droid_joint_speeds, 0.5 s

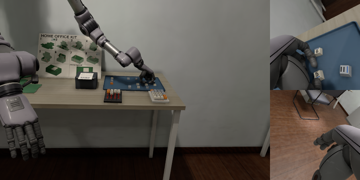R joints 22 -13 63 -16 -49 8, 611 -158 93, 0 0 -100, 100 0 0, 96, tips 15 -12 123, 26 105 124, 5 106 125, -16 106 122, -40 102 103. L joints -4 32 61 -5 -46 80, 344 641 12, 0 0 -100, -33 -95 0, 11, tips 16 -28 109, 23 -65 110, 5 -43 74, -11 -40 66, -27 -38 59. Torso joints 612. Base. Camera 1139 -298 460, -64 67 -38, 70 71 6

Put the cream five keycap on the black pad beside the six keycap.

[0.00, 0.00, 0.00, 0.00, 0.00, 0.00, 0.00, 0.000, 0.000, 0.000, 0.000, 0.000, 0.000, 0.000, 0.000, 0.000, 0.000, 0.000, 0.000, 0.000, 0.000, 0.000, 0.03, -0.02, -0.07, -0.03, 0.05, 0.00, 0.98, 0.000, -0.010, 0.000, 0.000, 0.015, 0.000, 0.000, 0.000, 0.000, 0.000, 0.000, 0.000, 0.000, 0.000, 0.000, 0.000, 0.000, 0.000, 0.000]
